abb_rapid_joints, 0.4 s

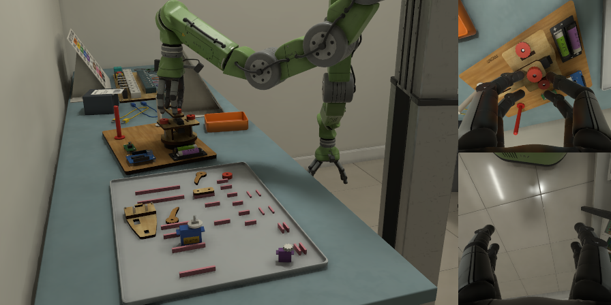R joints 92 1 -9 68 161 70 61, 71 -458 519, 0 0 -100, 99 13 0, 126, tips 18 -74 147, 18 74 147, -18 74 147, -18 -74 147. L joints -25 32 23 65 114 152 47, 586 -26 952, 10 0 -100, 6 100 0, 34, tips 18 26 147, 18 -25 146, -18 -25 146, -18 25 147. Torso joints 710. Base. Camera 314 1284 1314, 8 -93 -36, -100 -7 -3
T_ROB_R: MoveAbsJ [92.3,1.2,-9.3,67.9,160.7,70.3,60.7], vmax, fine, tool0;
T_ROB_R: g_MoveTo 126.1;
T_ROB_R: Set_thumb [18.4,-73.9,146.7];
T_ROB_R: Set_index [18.4,73.7,146.7];
T_ROB_R: Set_middle [-18.4,73.7,146.7];
T_ROB_R: Set_ring [-18.4,-73.7,146.7];
T_ROB_L: MoveAbsJ [-24.8,31.5,22.6,65.5,114.2,151.9,46.9], vmax, fine, tool0;
T_ROB_L: g_MoveTo 34.1;
T_ROB_L: Set_thumb [18.5,25.6,147.0];
T_ROB_L: Set_index [18.4,-24.5,146.5];
T_ROB_L: Set_middle [-18.4,-24.8,146.5];
T_ROB_L: Set_ring [-18.4,24.8,146.7];
Set_torso [709.8];
Set_base [0.0,0.0,0.0];

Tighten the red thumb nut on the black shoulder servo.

T_ROB_R: MoveAbsJ [92.4,1.3,-9.8,68.3,160.7,70.5,60.6], vmax, fine, tool0;
T_ROB_R: Set_thumb [18.4,-73.8,146.7];
T_ROB_R: Set_index [18.4,73.6,146.7];
T_ROB_R: Set_middle [-18.4,73.6,146.7];
T_ROB_R: Set_ring [-18.4,-73.6,146.7];
T_ROB_L: MoveAbsJ [-25.3,30.2,28.4,58.9,105.6,157.4,96.2], vmax, fine, tool0;
T_ROB_L: g_MoveTo 34.5;
T_ROB_L: Set_thumb [18.5,26.3,147.0];
T_ROB_L: Set_index [18.4,-25.3,146.4];
T_ROB_L: Set_middle [-18.4,-24.0,146.4];
T_ROB_L: Set_ring [-18.4,24.1,146.5];
